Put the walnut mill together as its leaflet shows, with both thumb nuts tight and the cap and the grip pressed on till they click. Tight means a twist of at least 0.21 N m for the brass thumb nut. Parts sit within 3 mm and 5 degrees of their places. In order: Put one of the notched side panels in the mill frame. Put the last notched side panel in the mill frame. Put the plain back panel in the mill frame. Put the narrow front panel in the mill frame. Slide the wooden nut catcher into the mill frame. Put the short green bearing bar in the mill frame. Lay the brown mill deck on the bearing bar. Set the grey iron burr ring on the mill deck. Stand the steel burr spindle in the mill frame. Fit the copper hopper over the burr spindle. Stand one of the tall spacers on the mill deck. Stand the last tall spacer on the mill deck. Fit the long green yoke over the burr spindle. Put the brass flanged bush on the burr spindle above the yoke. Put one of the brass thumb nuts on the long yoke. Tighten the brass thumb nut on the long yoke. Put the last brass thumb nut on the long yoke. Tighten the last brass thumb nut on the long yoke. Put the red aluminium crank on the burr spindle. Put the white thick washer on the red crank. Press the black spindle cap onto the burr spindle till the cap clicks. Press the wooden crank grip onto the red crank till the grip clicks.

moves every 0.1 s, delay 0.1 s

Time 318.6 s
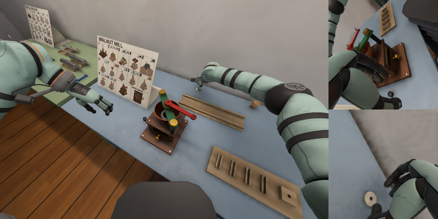C553 R558621387500600499514501599020t513517590i514563591m505536562e586555299 L445577306500600500400500509037t513486604i518436605m504436605e377563263 E500543

hold
R500506499
R499514500501500499500
R500516500
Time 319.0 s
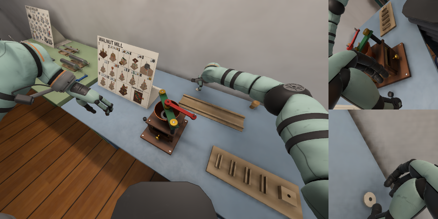C553 R558622388500600500513500599021t513517590i514563591m505536562e586556300 L445577306500600500400500509037t513486604i518436605m504436605e377563263 E500543

R500514499
R500508498500500500500
hold
hold
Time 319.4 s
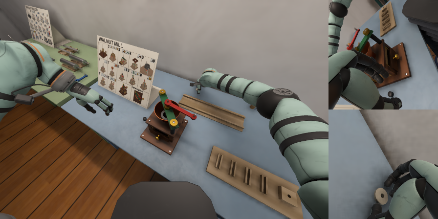C553 R558628388501600501513499599021t513517590i514563591m505536562e584560300 L445577306500600500400500509037t513486604i518436605m504436605e377563263 E500543

hold
Rt501503500i500498500
Rt501505500i500496500
hold
Ri500496500
Ri500496500
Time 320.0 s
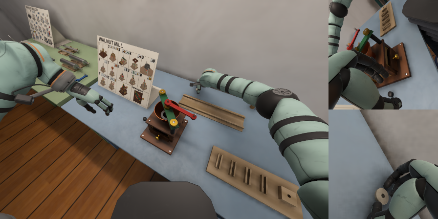C553 R558628388501600501513499599015t514520590i514560591m505536562e583560300 L445577306500600500400500509037t513486604i518436605m504436605e377563263 E500543

Rt500501500i500496500
Rt500502500i500496500
Rt500503500i500496500
Ri500498500
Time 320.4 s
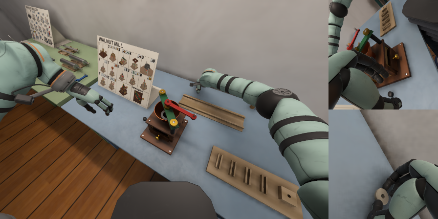C553 R558628388501600501513499599012t514522590i514555591m505536562e583560300 L445577306500600500400500509037t513486604i518436605m504436605e377563263 E500543

Rt500500499
Rt501503498i501496498m500500498
Rt501505497i501494497m500500497
hold
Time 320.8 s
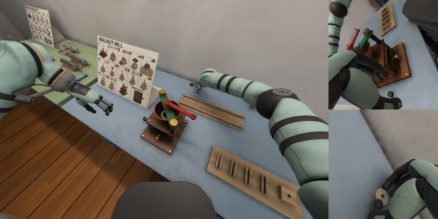C553 R558628388501600501513499599010t514523590i515554591m505536562e583560300 L445577306500600500400500509037t513486604i518436605m504436605e377563263 E500543

Rt500507498i501493498m500500497
Rm500500497
hold
Rm500500497
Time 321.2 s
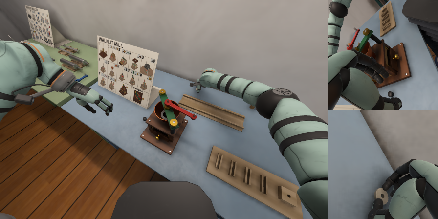C553 R558628388501600501513499599009t514523590i515554591m505536558e583560300 L445577306500600500400500509037t513486604i518436605m504436605e377563263 E500543

Rt501506498i501494498
R501498499t501504498i501495498m500500497
R501496499i501496498
R501494498t500503499i500497499m500501499
R500492498t500502499
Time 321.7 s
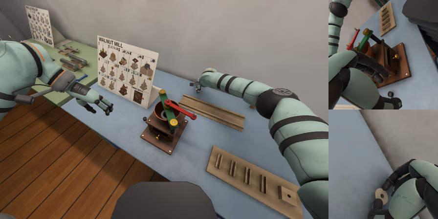C553 R558628388501600501513499599009t515523591i515554592m505536554e583560300 L445577306500600500400500509037t513486604i518436605m504436605e377563263 E500543

R500490498i500498499m500501501e499494502
R500490498t500501499m500500502
R501493498
Rm500499502
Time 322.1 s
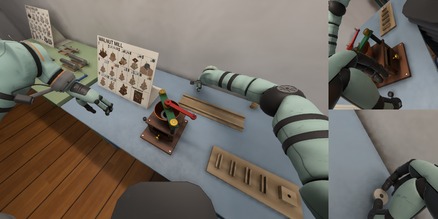C553 R558624388501600501513499599010t515523591i515554592m505537555e585557300 L445577306500600500400500509037t513486604i518436605m504436605e377563263 E500543

hold
R500498499m500500502
hold
R499497496
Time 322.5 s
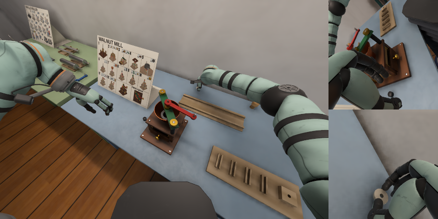C553 R558624388501600501513499599009t515523590i515554592m505537557e585557300 L445577306500600500400500509037t513486604i518436605m504436605e377563263 E500543

R491489486500499500500
R482479474
R478473467500498500500t499500500
R475470464
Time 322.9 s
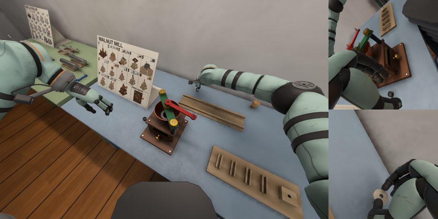C553 R552618381501600501512499599010t515523590i515554591m505537558e589553298 L445577306500600500400500509037t513486604i518436605m504436605e377563263 E500543

R474470463499498501500e510477496
R473470463499498501500
R473470463499498500500t500502499
R474470463499498500500
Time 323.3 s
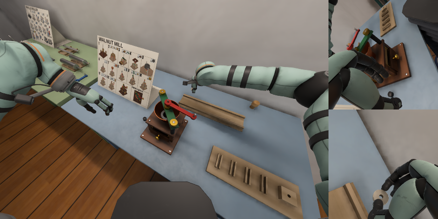C553 R541606365500600502509498600010t514523591i515554591m505537558e596543296 L445577306500600500400500509037t513486604i518436605m504436605e377563263 E500543

R474470463499498500500
R473470463498498500500
R473470463498498500500
R473470463499498500500
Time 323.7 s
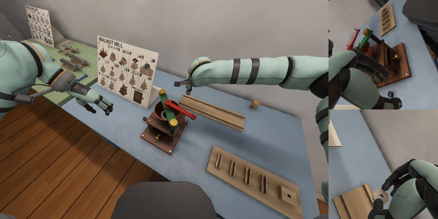C553 R529593350500600501506499600010t514523590i515554591m505537558e595534296 L445577306500600500400500509037t513486604i518436605m504436605e377563263 E500543

R473469463499498500500
R474470463499498500500e485472500
R474470463499498500500
R473470463499498500500
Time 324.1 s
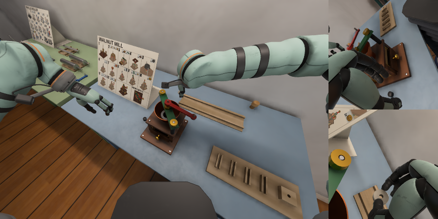C553 R517581334500600501503499600010t514523590i515554591m505537558e590523296 L445577306500600500400500509037t513486604i518436605m504436605e377564263 E500543

R473471463499498500500
R476473466499498501500
R483488476
R491503486
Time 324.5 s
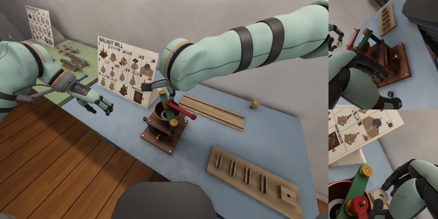C553 R507570320500600500500500600010t514523590i515554591m505537558e581511295 L445577306500600500400500509037t513486604i518436605m504436605e378564263 E500543

R498506494
hold
hold
hold
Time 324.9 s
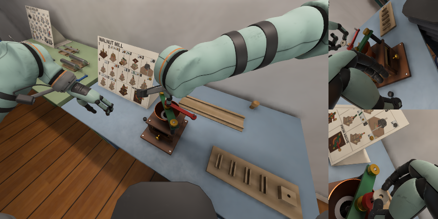C553 R505572317500600500500500600010t514523590i515554591m505537558e578510295 L445577306500600500400500509037t513486604i518436605m504436605e378564263 E500543

R501499498500500506500
R501499499501500514500
R503500499501499520500
R504501499501499524500
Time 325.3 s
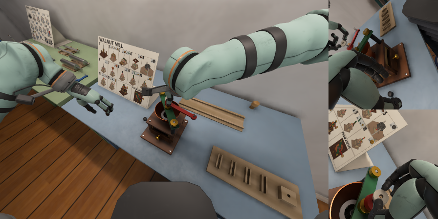C553 R505572318486599501500499600010t514524590i515554591m505537558e583513295 L445577306500600500400500509037t513486604i518436605m504436605e378564263 E500543

R503501499501500522500
R502500498501500517500
R500499498501500509500
R500499499500500503500
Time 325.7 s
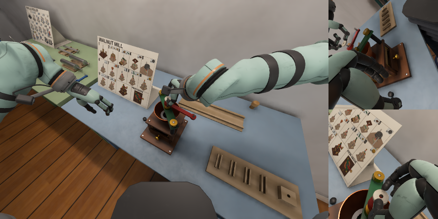C553 R504573317459591502500498600010t514524590i515554591m505537558e596524293 L445577306500600500400500509037t513486604i518436605m504436605e377564263 E500543

R500499499
hold
hold
hold
R501501499499500503500
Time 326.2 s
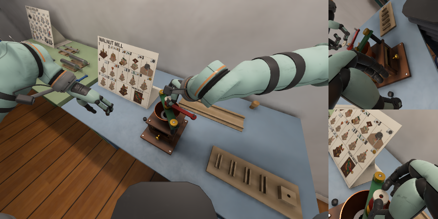C553 R504573318457590502500498600010t514524590i515554591m505537558e597525293 L445577306500600500400500509037t513486604i518436605m504436605e377564263 E500543

R502503500498500506500
R502504500
R501506499
hold
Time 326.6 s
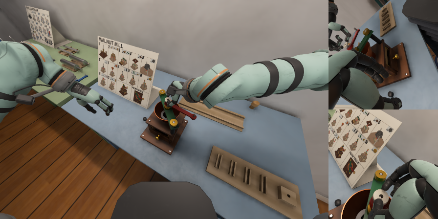C553 R504575318453588500500500600010t514524590i515554591m505537558e599528292 L445577306500600500400500509037t513486604i518436605m504436605e377564263 E500543

hold
hold
R501501498500499501500
R501502499500499502500
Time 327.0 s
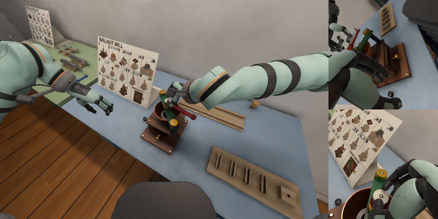C553 R504576318453588500500500600010t514524590i515554591m505537558e599528292 L445577306500600500400500509037t513486604i518436605m504436605e377564263 E500543

R501501499
hold
R500499499
hold
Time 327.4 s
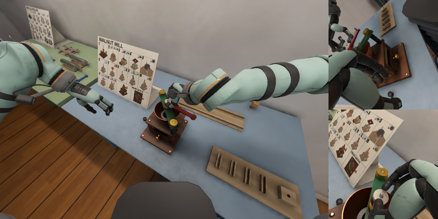C553 R504577318451587500499500600010t514524590i515554591m505537558e600530292 L445577306500600500400500509037t513486604i518436605m504436605e377564263 E500543

hold
Rt500501500
Ri500499500
Rt500499500i500501500
Ri500502500
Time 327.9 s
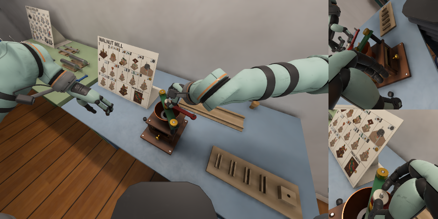C553 R504577318451587500499500600010t514523591i515554591m505537558e600530292 L445577306500600500400500509037t513486604i518436605m504436605e377564263 E500543

Rt500498500i500503500
Rt499494500i499506500m500500502
Ri499506500m500500503
Rt500496500m500500503
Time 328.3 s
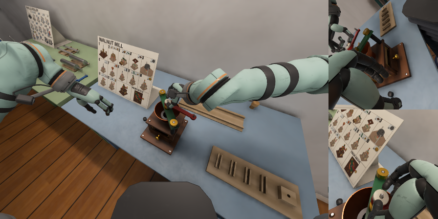C553 R504577318451587500499500600013t514521591i514557591m505537558e600530292 L445577306500600500400500509037t513486604i518436605m504436605e377564263 E500543

Rm500500503
hold
hold
hold
R501488499 L508508504500496500500t500499500i500501500
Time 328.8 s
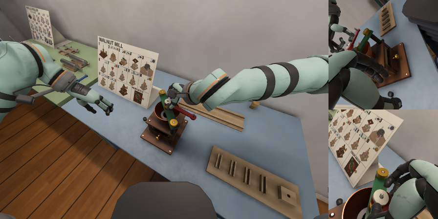C553 R504577318451587500499500600020t514517591i514561591m505537562e600530292 L445577306500600500400500509037t513486604i518436605m504436605e377564263 E500543

R503478497500499500500 L516519510500493500500t500494500i500503500m500502500
R515474491500493496500 L521526514500491500500t500498500i500501500m500501500
R529474483500487492500 L524530516500489500500t500494500i500504500m500502500
R538477478501482490500 L527531517501488500500t500502500i500499500m499500500e520531511
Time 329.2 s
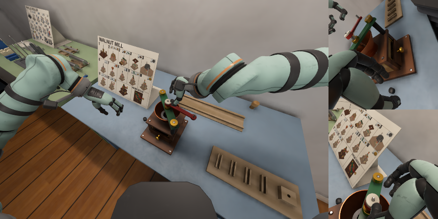C553 R509568315455589496492500600020t514517591i514561591m505537562e603525289 L452587312500600499400500498033t513483604i518438605m504437605e381570266 E500543

R542479475502480488500 L527532517501488500500m500499500
R542480474503479488500 L527532518501488500500m500499500
R542480474504479488500 L526532518501488500500
R542481475505479488500 L526532517501488499500
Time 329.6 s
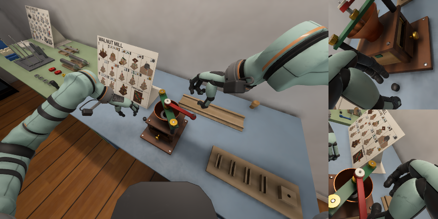C553 R527559304473596490463499593020t514517591i514562591m505537562e618519271 L463601320500600499402500480035t513484604i518437605m503436605e390581271 E500543

R541481474505479489500 L525531517501488499500e527527504
R541481474505479489500 L522528515501490500500e526524503
R541481474506480490500 L518522511501492500500
R537483476506482491500 L510512506501495500500
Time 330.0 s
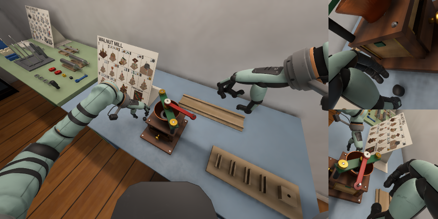C553 R546551294491599494437499577020t514517591i514562591m505537562e628517247 L473615327500600499406500465035t513484604i518437605m504436605e400592273 E500543

R530486480505484493500
R517491488503490496500
hold
hold
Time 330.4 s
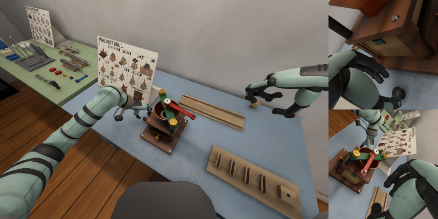C553 R556547288499600500423499564020t514517591i514562591m505537562e631519229 L475617329500600500408500462035t513484604i518437605m504436605e403594274 E500543

hold
hold
hold
L500498498
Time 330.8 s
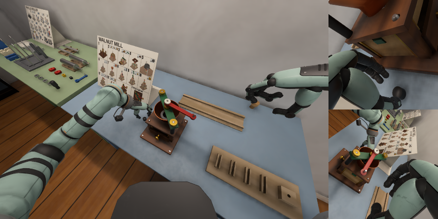C553 R556547287499600500423500564020t514517591i514562591m505537562e631519228 L475617328500600500408500462035t513484604i518437605m504436605e403594273 E500543

hold
hold
L500505500
L500512500501500500500
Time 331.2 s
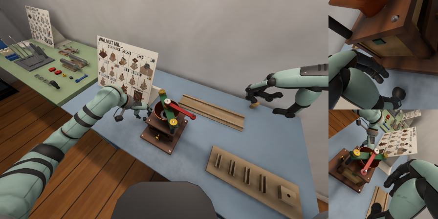C553 R556547288499600500423500564020t514517591i514562591m505537562e631519229 L475617328500600500408500462035t513484604i518437605m504436605e403594273 E500543

L499514499
L499513499
L499508499
hold
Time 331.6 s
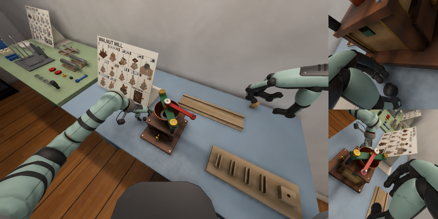C553 R556547287499600500423500564020t514517591i514562591m505537562e631519229 L475623329500600500408500462035t513484604i518437605m504436605e404597271 E500543

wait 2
Lt500495500i500504500m500505500
hold
Li500504500
Lt500496500i500504500m500505500
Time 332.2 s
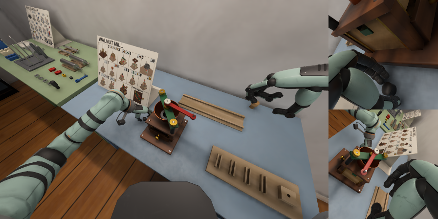C553 R556547288499600500423500564020t514517591i514562591m505537562e631519229 L475624328500600500408500462032t513483604i518438605m504438605e404598270 E500543

Li500504500m500505500
Lt500497500i500504500
Lt500497500i500504500m500505500
Lt500497500i500504500m500505500
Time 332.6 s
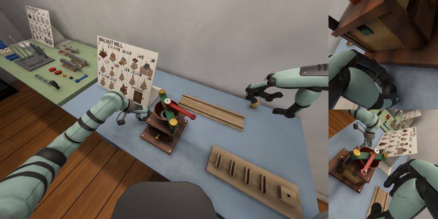C553 R556547288499600500423500564020t514517591i514562591m505537562e631519229 L475624328500600500408500462021t513478604i518444605m504445605e404598270 E500543

Lt500497500i500504500m500505500
Lt500496500i500504500m500505500
Lt499501500i500504500m500499500
Li500505500
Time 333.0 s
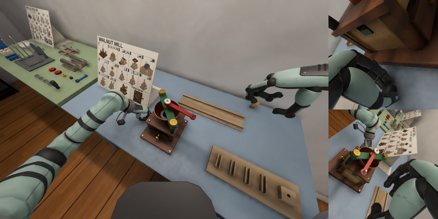C553 R556547288499600500423500564020t514517591i514562591m505537562e631519229 L475624328500600500408500462015t513476605i518448605m503449606e404598270 E500543

Lt500495499i500502499m500502499
Lt501489497i500503498m500505498
Lt501490498i500501499m500504499
Lt501493498
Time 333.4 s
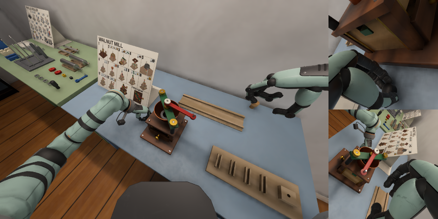C553 R556547288499600500423500564020t514517591i514562591m505537562e631519229 L475624328500600501408500462014t513476604i518450605m503449605e404598270 E500543

L500493499t500493498i499503499m500504499
L500484499t500492498i499505498
L500473499t500493498
L501462499e497482515
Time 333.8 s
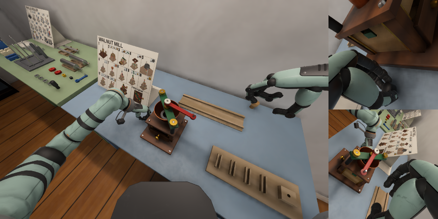C553 R556547287499600500423500564020t514517591i514562591m505537562e631519229 L475621328500600501408500462013t513474604i518449605m503449606e403596272 E500543

L503454498i500504499e498477519
L505451497500501500500t500491498m501505498e498473522
L509451495499502500500t500490498i500505499e500471523
L512451495t500489497i499506498e504469523
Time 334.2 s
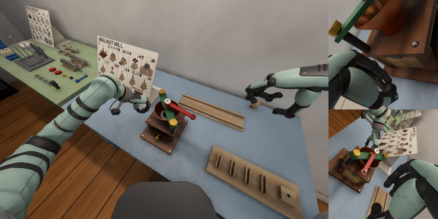C553 R556547287499600500423500564020t514517591i514562591m505537562e631519229 L477602328500600501407500462013t513475604i518449605m503449606e402586279 E500543

L514452494500502500500e507468522
L517454492500503500500t500491497i499505498e510468522
L521455490t500493498i500504499e514468522
L524457489500503500500
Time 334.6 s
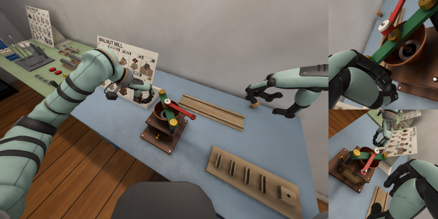C553 R556547287499600500423500564020t514517591i514562591m505537562e631519229 L483582325500600500406500465012t513474604i517450605m504449606e404572289 E500543

L527460489500504500500
L530462488499504499500
L531474487499504499500
L529494487500504500500
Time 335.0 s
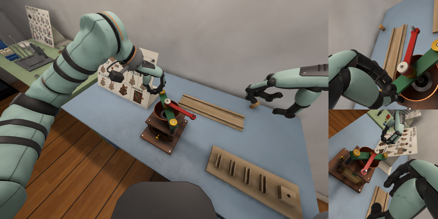C553 R556547287499600500423500564020t514517591i514562591m505537562e631519229 L495564321499600500405499470013t513475604i518450605m504449606e413557298 E500543

L521509490e518511505
L509517495500501499500
L501515498
hold
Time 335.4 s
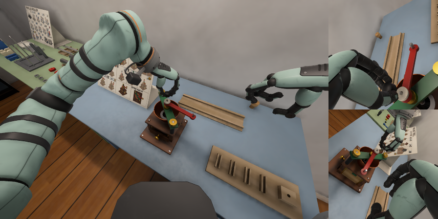C553 R556547287499600500423500564020t514517591i514562591m505537562e631519229 L504565317499600499404499473013t513475604i518450605m504449606e420559301 E500543

hold
hold
L499499499
L499500499
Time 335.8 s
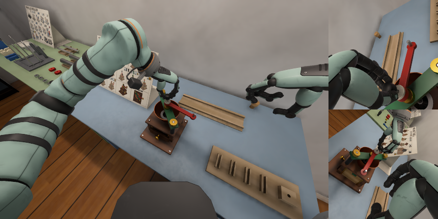C553 R556547287499600500423500564020t514517591i514562591m505537562e631519229 L505568317500600499404499474013t513475604i518450605m504449606e420560300 E500543

L499502498501500499500
L499503498
L499501498501501500500
hold
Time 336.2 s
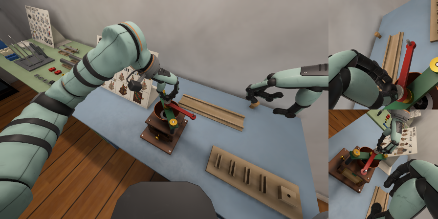C553 R556547287499600500423500564020t514517591i514562591m505537562e631519228 L505569317500600500404500474013t513475604i518450605m504449606e420562300 E500543

hold
L499501499
L498503500501499499500
L498503500
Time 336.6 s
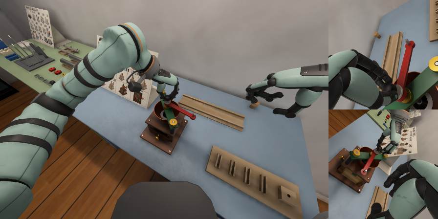C553 R556547287499600500423500564020t514517591i514562591m505537562e631519229 L505570317500600501403500474013t513475604i518450605m504449606e420562300 E500543

L499503499
hold
hold
hold
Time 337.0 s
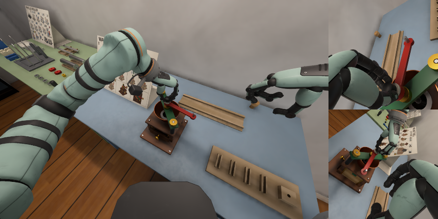C553 R556547287499600500423500564020t514517591i514562591m505537562e631519229 L505572317501600502404501474013t513475604i518449605m504449606e419564299 E500543

hold
hold
L498500499
hold
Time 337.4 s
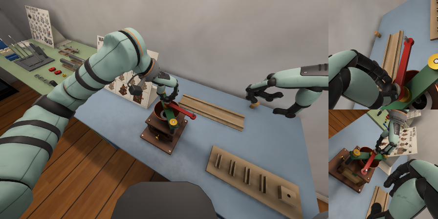C553 R556547287499600500423500564020t514517591i514562591m505537562e631519229 L505572317501600501404501474013t513475604i518450605m504449606e419564299 E500543

hold
hold
hold
L499501499t499488497i500507498m500507497
L499503499t500482494i499510496m500509496
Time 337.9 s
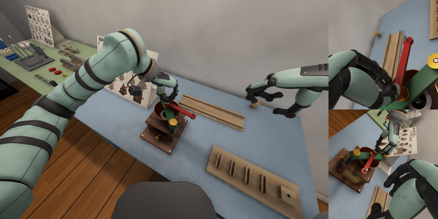C553 R556547287499600500423500564020t514517591i514562591m505537562e631519229 L504572317501600501404501474012t513475604i518449605m504449606e419564299 E500543

L499505499i499510496
L499506499t501479492i499511495m501509495
L498506500t502477491i499513495m501510496
L498506500t502474489i499514494m501511495
